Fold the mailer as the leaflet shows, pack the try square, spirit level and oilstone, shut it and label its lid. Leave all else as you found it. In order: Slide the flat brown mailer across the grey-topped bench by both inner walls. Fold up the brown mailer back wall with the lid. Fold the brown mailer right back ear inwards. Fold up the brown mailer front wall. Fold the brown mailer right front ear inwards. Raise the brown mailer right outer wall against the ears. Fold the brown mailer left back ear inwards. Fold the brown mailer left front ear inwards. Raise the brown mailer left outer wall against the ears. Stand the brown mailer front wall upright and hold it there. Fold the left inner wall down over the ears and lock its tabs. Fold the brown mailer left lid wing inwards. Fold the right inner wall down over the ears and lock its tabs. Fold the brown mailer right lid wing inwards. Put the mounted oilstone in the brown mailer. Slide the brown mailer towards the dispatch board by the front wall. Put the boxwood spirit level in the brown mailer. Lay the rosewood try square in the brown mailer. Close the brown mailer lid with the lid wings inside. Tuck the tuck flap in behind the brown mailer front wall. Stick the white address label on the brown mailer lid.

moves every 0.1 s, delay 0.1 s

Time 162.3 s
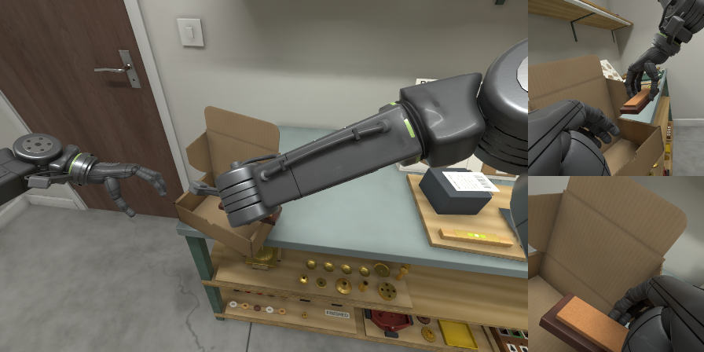C542 R487599336483597516538491592038t513514604i518562605m504566605r490567602l477561592e552529299 L438596335552579467419533452061t512497605i518424605m503424605r490423602l477422591e379563269 E507542

R451517521500510501500e445539505
R467520527501508501500e459537502
R490523533501505501500e483538504
R508523536e501539506
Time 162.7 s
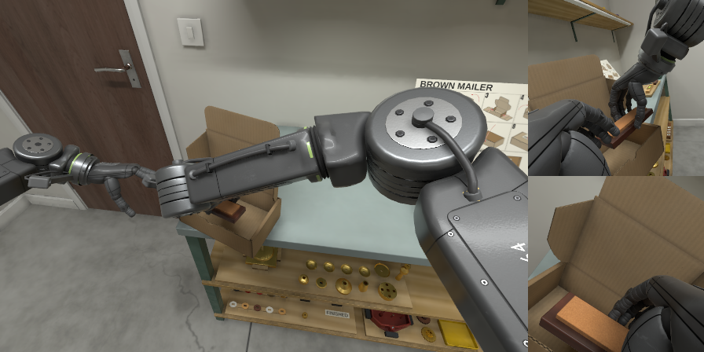C542 R471606345485597518549492587038t513514604i518562605m504566605r490567602l477561592e537542301 L439596335552579467419533452061t512497605i518424605m503424605r490423602l477422591e379563269 E507542

R517522533e510538507
R518518527e512532505
R513511517e508522503
R508506508
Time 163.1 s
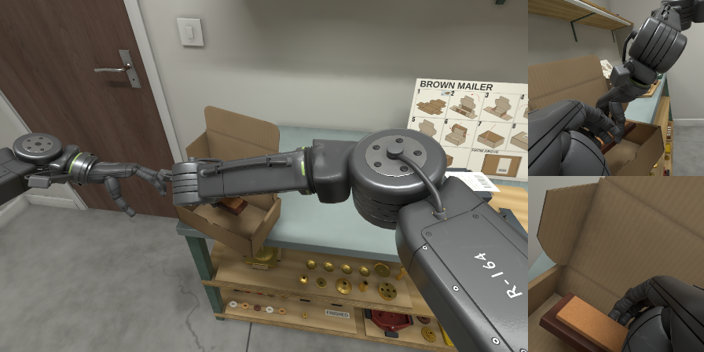C542 R475612355484597518550492586038t513514604i518562605m504566605r490567602l477561592e540552302 L439596335552579467419533452061t512497605i518424605m503424605r490423602l477422591e379563268 E507542

hold
hold
hold
R503511503500499500500e501516500 Le501500502
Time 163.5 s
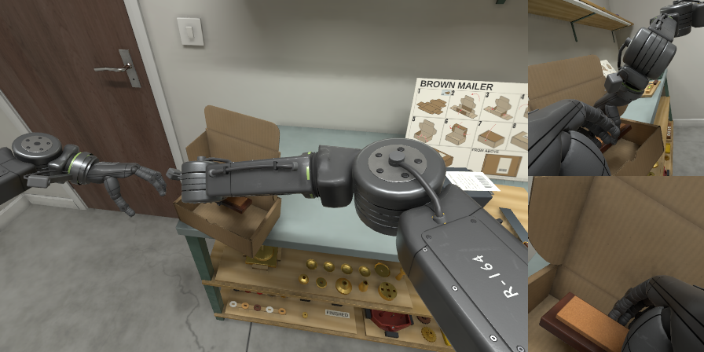C542 R476613356484597519550492586038t513514604i518562605m504566605r490567602l477561592e541553303 L438596335552579467419533452061t512497605i518424605m503424605r490423602l477422591e379563269 E507542

R505524507500498500500e502532500
R507535509500497500500e505544498
R508538510e505545495
R507535508e500540494
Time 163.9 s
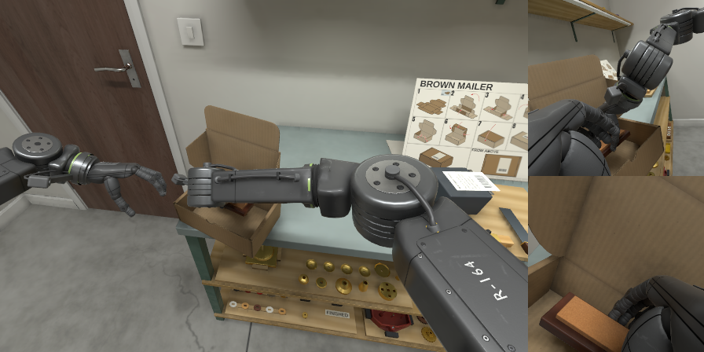C542 R477621359484597518548492587038t513514604i518562605m504566605r490567602l477561592e542565302 L439596335552579467419533451061t512497605i518424605m503424605r490423602l477422591e379563269 E507542

R505531505501499500500e498535493
R503525502e498528493
R502519500e497521494
R502511499
